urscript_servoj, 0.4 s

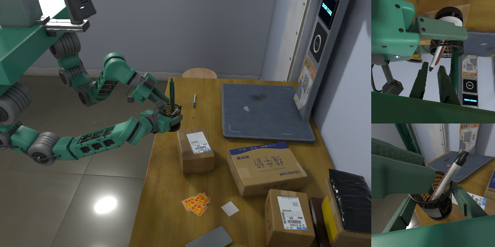R joints 3 -30 82 64 89 -92 151, 534 -60 238, 46 83 -31, 88 -48 0, 75. L joints -42 3 60 75 118 110 -21, 525 -89 304, 79 -11 -60, 20 97 10, 23. Torso joints 132. Base. Camera 659 -985 963, -6 77 -64, 100 7 0
servoj([0.0594, -0.5228, 1.4237, 1.1222, 1.5574, -1.6002, 2.6290]) # right
rq_move(70) # right
servoj([-0.7302, 0.0536, 1.0501, 1.3094, 2.0523, 1.9253, -0.3584]) # left
rq_move(198) # left
set_torso([0.132])
set_base([0.000, 0.000, 0.0000])

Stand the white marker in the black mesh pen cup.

rq_move(85) # right
servoj([-0.7358, 0.0547, 1.0652, 1.3088, 2.0368, 1.9474, -0.3733]) # left
